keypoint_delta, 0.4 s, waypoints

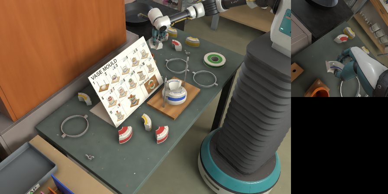R 69 1043 1472, -10 97 -21, 41 23 88, 27, tips 15 25 124, 24 67 125, 6 67 125, -10 42 56, -22 41 51. Base. Camera 1148, 0 72 69, 100 0 0

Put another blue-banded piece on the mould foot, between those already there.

R503460416549504507507496487t502519495i498491498m500491497r500500500l501499501 B501500500
